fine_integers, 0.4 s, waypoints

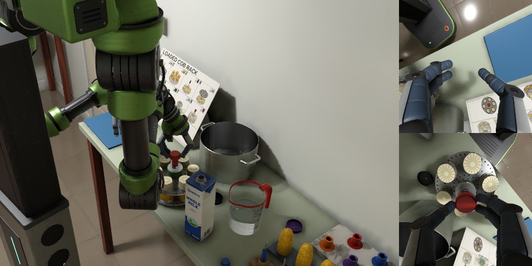R 385 -38 1026, 0 0 -100, -61 79 0, 35, tips 0 -26 145, 12 27 146, -12 24 146. L 363 241 1004, 0 0 -100, 64 77 0, 48, tips 0 33 145, 12 -32 146, -12 -32 147. Base. Camera -398 -859 1902, 61 55 -57, 69 -72 3
38512,-3844,102593,-10153,29725,6,3471,0,-2632,14549,1152,2669,14609,-1151,2429,14614,36345,24113,100385,10734,29513,-7,4764,0,3286,14540,1151,-3157,14629,-1151,-3219,14683,0,0,0

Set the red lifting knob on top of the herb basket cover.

38446,-3691,102736,-20500,23759,6,4214,0,-2932,14449,1152,3069,14609,-1151,2929,14614,36292,24115,100421,10761,29503,12,4773,0,3309,14543,1151,-3107,14626,-1151,-3200,14685,-2,18,3
